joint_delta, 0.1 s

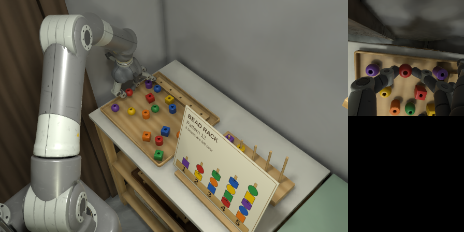R joints -37 47 -6 89 3 44 13, 589 376 52, 6 14 -99, 100 -4 5, 25, tips 0 -26 175, 30 114 166, 0 22 177, -30 111 169. Torso joints 721. Base. Camera -20 -485 1116, 45 45 -77, 67 -74 -5

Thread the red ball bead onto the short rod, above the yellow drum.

R513473498510490522483485t500508498i500492505m500487496r500497502 B500500500
